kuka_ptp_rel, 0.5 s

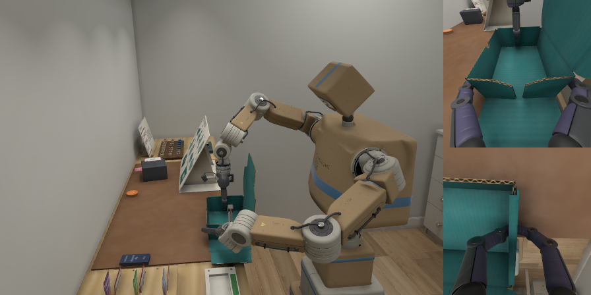R joints 117 1 -129 77 -55 33 -100, 458 -117 31, 1 2 -100, -3 -100 -2, 2, tips 0 -14 143, 0 5 143. L joints 68 37 -69 75 -52 35 130, 463 90 47, -1 -91 -41, -100 1 0, 126, tips 0 91 135, 0 -83 143. Torso joints 463. Base. Camera 560 1185 693, -7 -95 -30, -100 8 -3

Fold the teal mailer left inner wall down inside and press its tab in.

R: PTP_REL {A1 -1.79, A2 0.21, A3 2.18, A4 -1.37, A5 -3.05, A6 -1.44, A7 -2.42}
R: GRIP(0.0)
R: SET_index({index_x 0.0, index_y 1.0, index_z 1.3})
L: PTP_REL {A1 0.19, A2 -0.13, A3 -0.10, A4 -0.32, A5 -0.10, A6 0.17, A7 -0.03}
L: SET_index({index_x 0.0, index_y 5.9, index_z 3.5})
SET_torso({t1 -0.9})
